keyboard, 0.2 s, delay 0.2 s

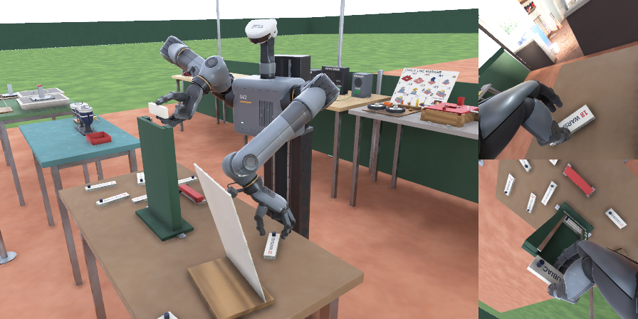R -248 234 1125, -81 0 -58, 0 100 0, 27, tips 16 24 124, 25 68 124, 6 68 125, -13 42 57. L 80 557 932, -1 100 1, -98 -1 20, 44, tips 17 -16 124, 26 -77 125, 6 -77 124, -13 -40 67. Base. Camera 612, -1 34 94, 100 3 0

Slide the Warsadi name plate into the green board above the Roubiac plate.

R> x14 L> w1 x1
